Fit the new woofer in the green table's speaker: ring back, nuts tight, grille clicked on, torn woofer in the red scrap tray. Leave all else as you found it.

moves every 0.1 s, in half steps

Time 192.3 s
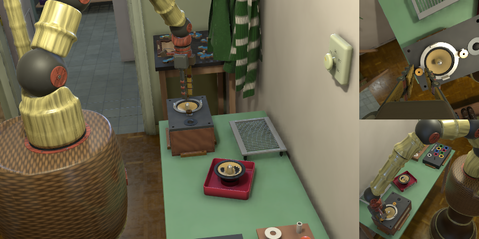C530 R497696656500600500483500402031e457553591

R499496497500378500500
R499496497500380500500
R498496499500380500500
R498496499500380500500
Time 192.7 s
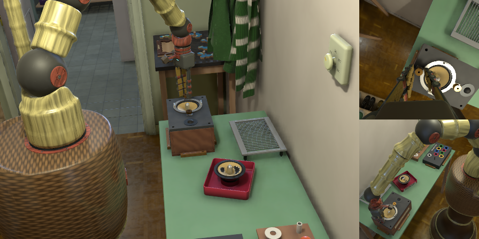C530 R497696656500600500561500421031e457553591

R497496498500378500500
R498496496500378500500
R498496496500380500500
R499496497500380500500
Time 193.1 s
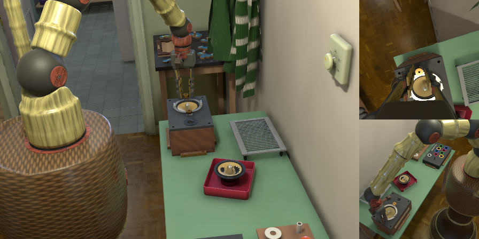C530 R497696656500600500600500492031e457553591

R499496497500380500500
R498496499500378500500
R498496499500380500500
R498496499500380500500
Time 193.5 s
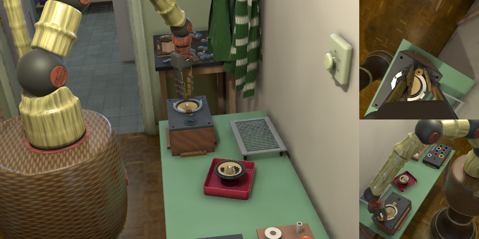C530 R497696656500600500573500568031e457554591

R498496496500380500500
R498496496500378500500
R498494496500378500500
R498494499500380500469
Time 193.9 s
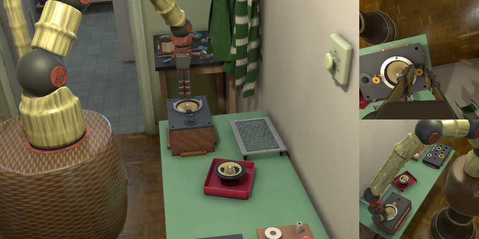C530 R497696656500600500498500600031e457554591

R498496499502380501500
R499498497502384501500
R498496496500420500500
hold
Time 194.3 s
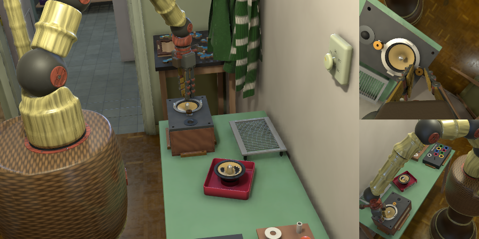C530 R497696656500600500432500573029e457554591

hold
R499496497500500500500
hold
hold
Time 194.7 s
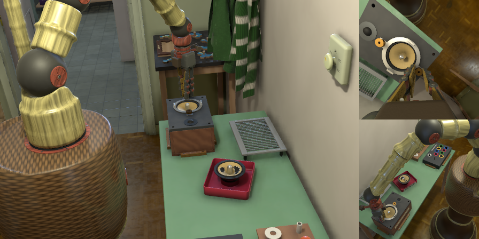C530 R497696657500600500429500571021e457554591

hold
R499496497501546498500
R499496497501592498500
R499496497501620498500
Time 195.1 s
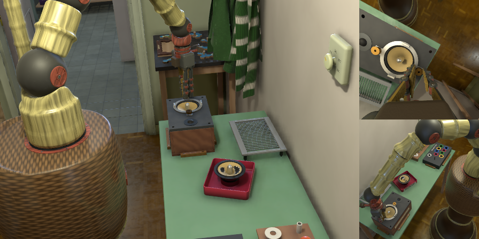C530 R497696657500600500453500588021e457554591

R499496497500622500500
R498496496500622500500
R498496496500620500500
R498496496500620500500
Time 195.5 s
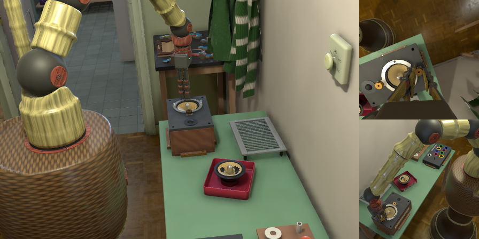C530 R497696657500600500533500594021e457554591

R498496496500620500500
R498496496500622500500
R498496496500622500500
R498496496500622500500
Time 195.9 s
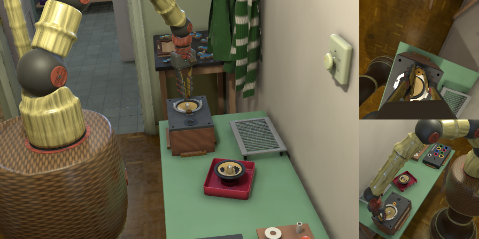C530 R497696656500600500592500539021e457553591

R498496496500620500500
R497496498498620499500
R497496498498620499500
R497496498500622500500
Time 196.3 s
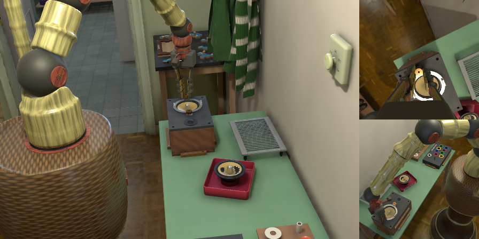C530 R497696656500600500591500458020e457554591

R497496498501622498500
R497496498500620500500
R498496499500620500500
R498496499500622500500
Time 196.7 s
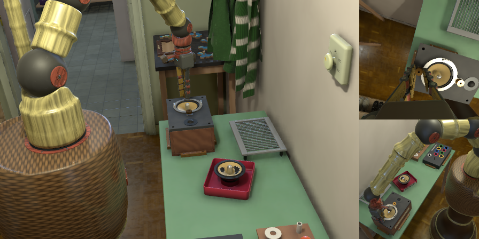C530 R497696656500600500530500405020e457554591

R498496499500622500500
R498496499500622500500
R498496499500620500500
R498496499500620500500
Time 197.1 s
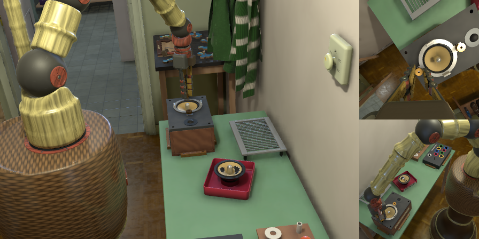C530 R497696656500600500450500414020e457554591

R498496499500620500500
R498496499500622500500
R499496497500622500511
R499496497500622500500
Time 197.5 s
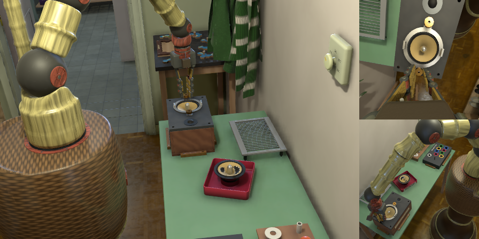C530 R497696656500600500402500479020e457554591

R499496497500614500500
R499496497500574500500
R499496497500532500500
hold
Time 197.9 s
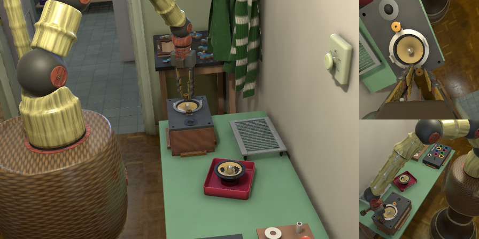C530 R497696656500600500405500533032e457554591

hold
hold
hold
hold
R497496498500452500500
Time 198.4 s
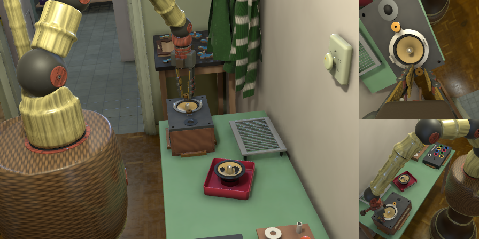C530 R497696656500600500405500532032e457554591

R497496498500406500500
R497496498500380500500
R499496497500380500500
R499496497500380500500
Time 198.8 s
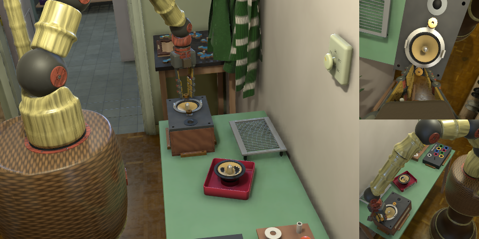C530 R497696656500600500411500454032e457554591

R499496497500380500500
R498496496500378500500
R498496496500378500500
R498496496500380500500
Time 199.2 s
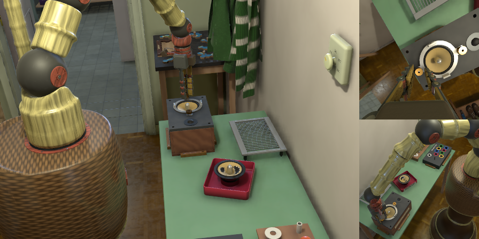C530 R497696656500600500475500403032e457554591

R498496499500380500500
R498496499500380500500
R498496499500378500500
R498496496500378500500
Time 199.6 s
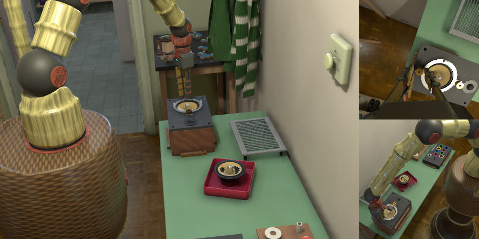C530 R497696657500600500555500416032e457554591

R498496496500378500500
R499496497500380500500
R499496497500380500500
R499496497500380500500
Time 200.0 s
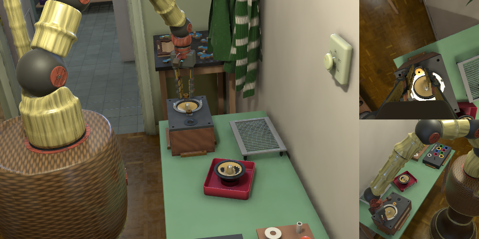C530 R497696656500600500599500484032e457554591

R498496496500380500500
R497496498500378500500
R497496498500378500500
R498496499500378500500
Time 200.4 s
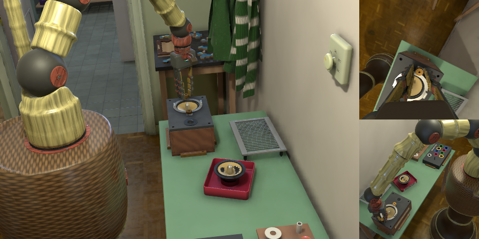C530 R497696656500600500578500562032e457554591

R499496497500380500500
R499496497500380500500
R499496497500380500500
R498496499500378500500
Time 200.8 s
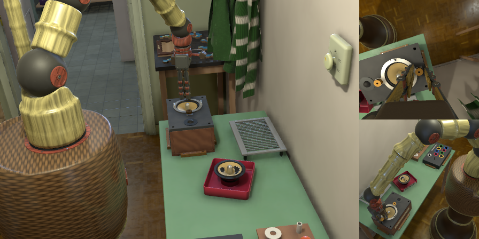C530 R497696656500600500507500600032e457554591

R497496498500378500468
R497496498500380500500
R498496496502388501500
R499496497502426501500
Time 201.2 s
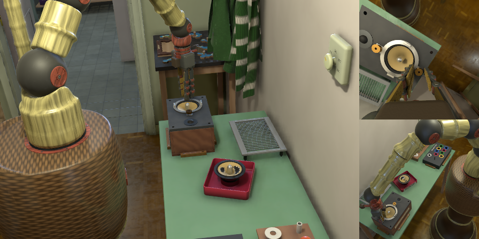C530 R497696656500600500434500575032e457554591

R499496497500468500500
hold
hold
hold
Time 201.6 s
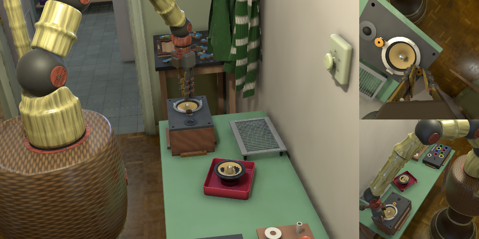C530 R497696657500600500429500570021e457554591

hold
hold
R498496496501546498500
R498496496501592498500
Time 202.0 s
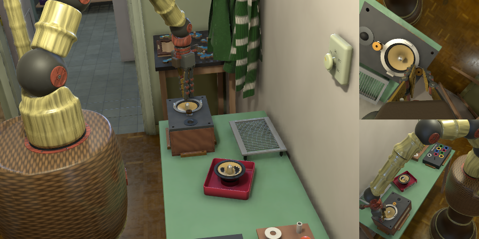C530 R497696657500600500444500583021e457554591

R498496496500618500500
R498496496500620500500
R498496496500622500500
R498496496500622500500
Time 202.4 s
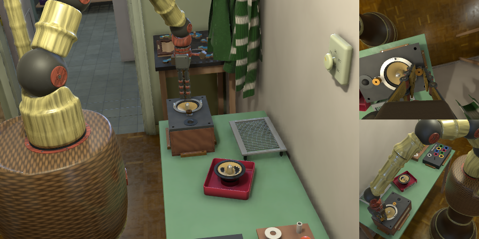C530 R497696657500600500523500597021e457554591

R498496496500622500500
R498496496500620500500
R498496496500620500500
R497496498500622500500
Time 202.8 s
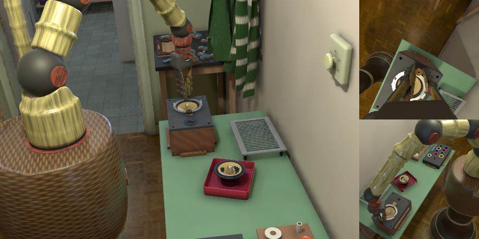C530 R497696656500600500587500549021e457554591

R497496498500622500500
R497496498500622500500
R497496498500620500500
R497496498500620500500
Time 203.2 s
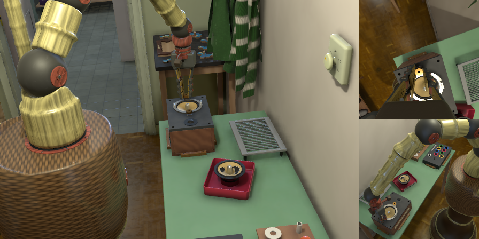C530 R497696656500600500595500468021e457554591

R497496498500620500500
R497496498498622499500
R497496498498622499500
R498496499498622499500
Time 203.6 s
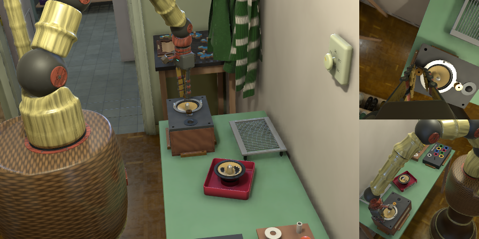C530 R497696656500600500540500408021e457554591

R498496499498620499500
R498496499498620499500
R498496499498620499500
R498496499498622499500
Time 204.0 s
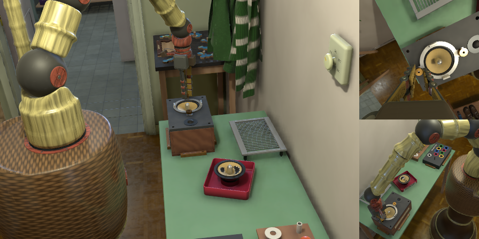C530 R497696656500600500459500409021e457554591

R498496499500622500500
R498496499500622500500
R498496499500620500500
R498496499500620500511
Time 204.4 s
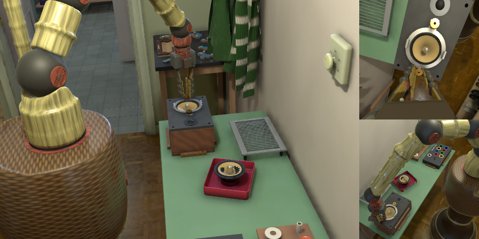C530 R497696656500600500405500469021e457554591

R499496497500622500500
R499496497500614500500
R499496497500576500500
hold
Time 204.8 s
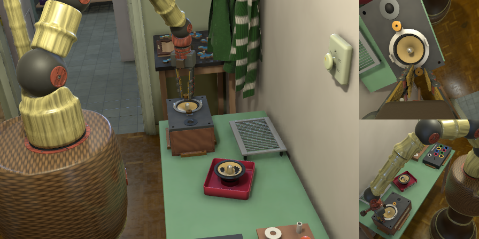C530 R497696657500600500405500532032e457554591

hold
hold
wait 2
R499496497500454500500
R499496497500408500500
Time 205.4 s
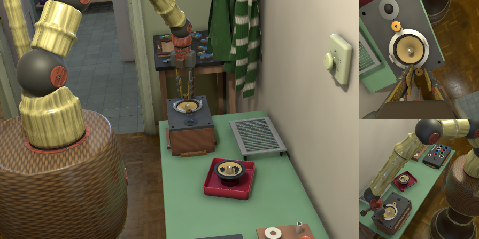C530 R497696656500600500403500524032e457554591

R498494499500382500500
R497494498500380500500
R497496498500378500500
R498496496500378500500
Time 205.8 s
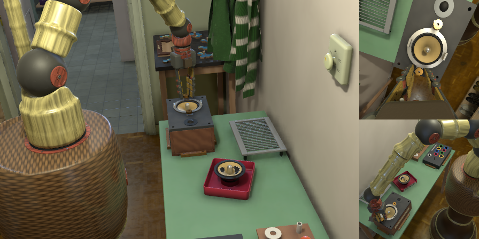C530 R497696657500600500417500445032e457554591

R499496497500380500500
R499496497500380500500
R499496497500380500500
R498496496500378500500
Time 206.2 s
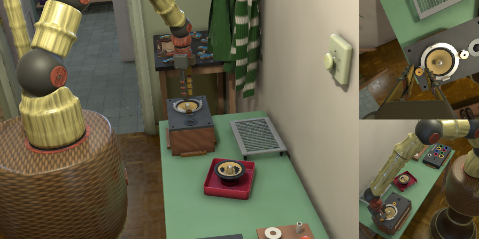C530 R497696656500600500485500401032e457554591

R498496496500378500500
R498496496500380500500
R498496499500380500500
R498496499500380500500
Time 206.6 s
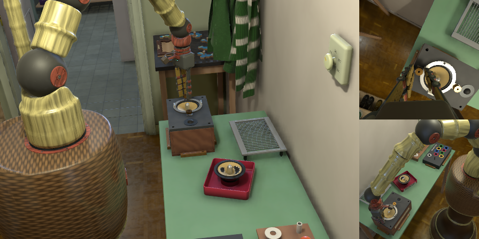C530 R497696656501600500563500422032e457554591

R498496499499378502500
R499496497500380500500
R499496497500380500500
R498496496500380500500
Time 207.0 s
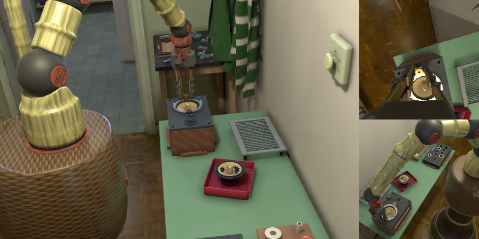C530 R497696656500600500600500494032e457554591

R497496498500378500500
R498496499500378500500
R499496497500380500500
R499496497500380500500
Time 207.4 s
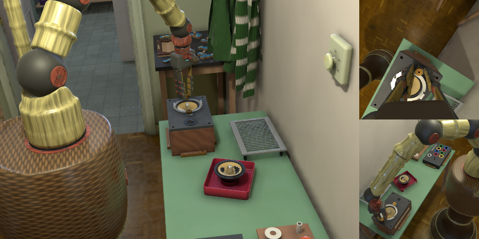C530 R497696657500600500572500570032e457554591

R498496496500380500500
R497496498500378500500
R497496498500378500500
R499496497502380501468
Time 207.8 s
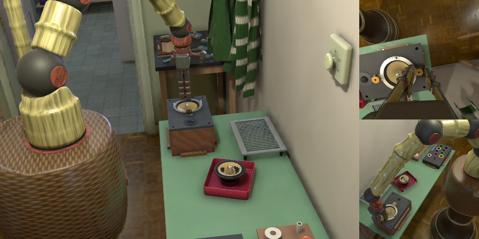C530 R497696656500600500496500600032e457554591

R499496497502380501500
R499496497500386500500
R497496498500424500500
hold
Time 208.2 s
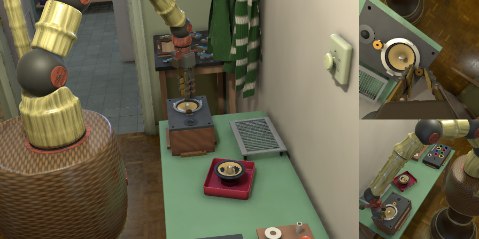C530 R497696656500600500431500572030e457554591

hold
hold
hold
hold
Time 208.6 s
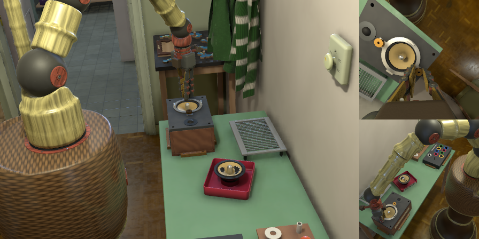C530 R497696656500600500430500571021e457554591

hold
R499496497500546500500
R499496497500592500500
R499496497501618498500
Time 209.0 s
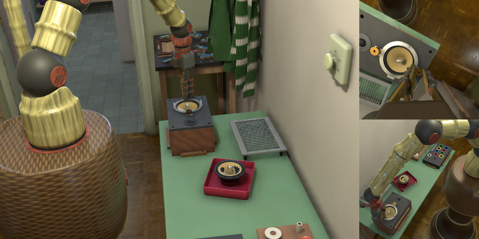C530 R497696657500600500453500588021e457554591

R499496497500620500500
R498496496500620500500
R498496496500620500500
R498496496500622500500
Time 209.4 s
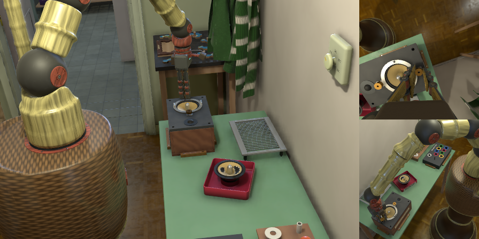C530 R497696657500600500533500594020e457554591

R498494496500622500500
R498494496500622500500
R498496496500620500500
R498496496500620500500
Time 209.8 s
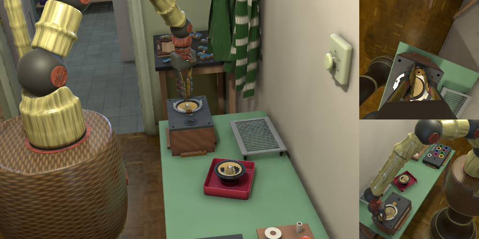C530 R497696657500600500592500539020e457554591

R498496496500620500500
R497496498500622500500
R497494498500622500500
R497496498500620500500
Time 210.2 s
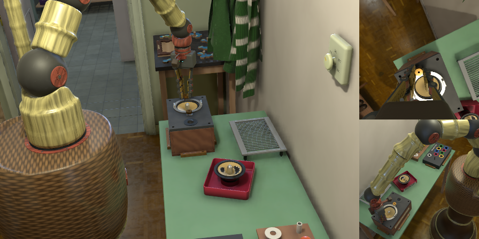C530 R497696656500600500591500458020e457554591

R497496498500620500500
R497496498500622500500
R497496498500622500500
R497496498500620500500
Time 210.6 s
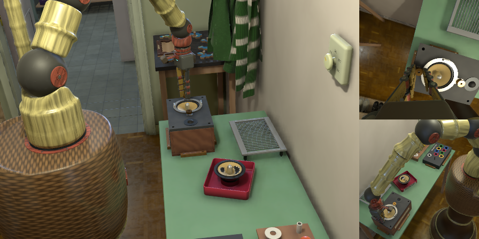C530 R497697656500600500530500405020e457554591

R497496498500620500500
R498496499500620500500
R498496499500622500500
R498496499500622500500
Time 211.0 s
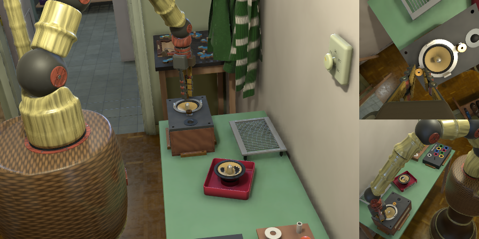C530 R497697656500600500450500413020e457554591

R498494499500622500500
R498494499500620500500
R498496499500620500511
R498496499500620500500
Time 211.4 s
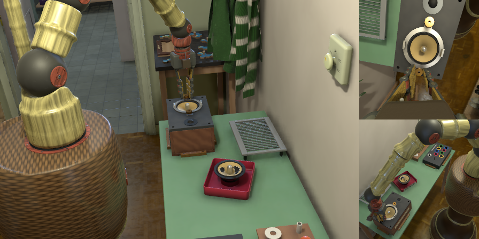C530 R497697656500600500402500479020e457554591

R498496499500614500500
R498496499500576500500
hold
hold
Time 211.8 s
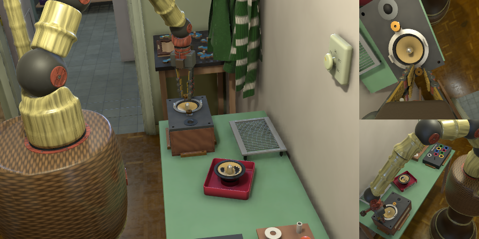C530 R497697657500600500405500532031e457554591

R498496496500500500500
hold
hold
hold
R499496497500454500500
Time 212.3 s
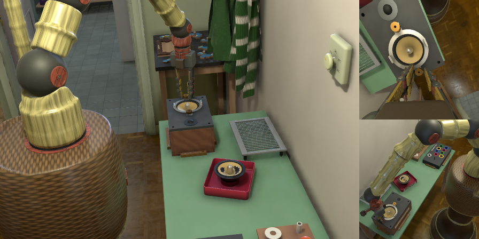C530 R497697656500600500405500533032e457554591

R499496497500408500500
R499494497500380500500
R499494497502378501500
R498496496502378501500
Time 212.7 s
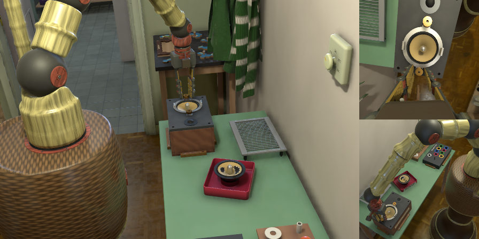C530 R497696657500600500407500463032e457554591

R498496496500380500500
R497496498500380500500
R498496499500378500500
R499496497500378500500
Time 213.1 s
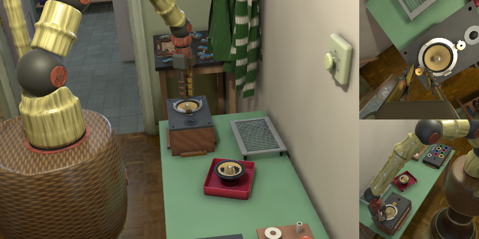C530 R497696656500600500465500406032e457554591

R499496497500380500500
R499496497500380500500
R498496496500380500500
R498496496500378500500
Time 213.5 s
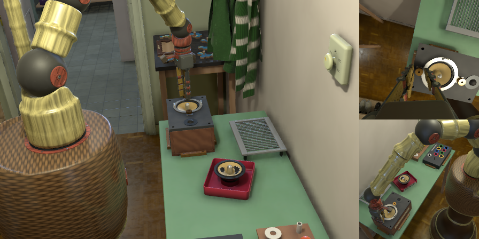C530 R497696656500600500546500411032e457554591

R497496498500378500500
R498496499500378500500
R498496499500380500500
R499496497500380500500
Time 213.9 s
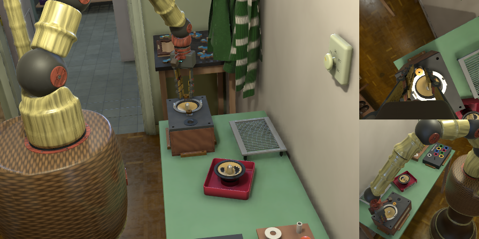C530 R497696657500600500597500474032e457554591

R498496496500380500500
R499496497500378500500
R498496499500378500500
R498496499500380500500
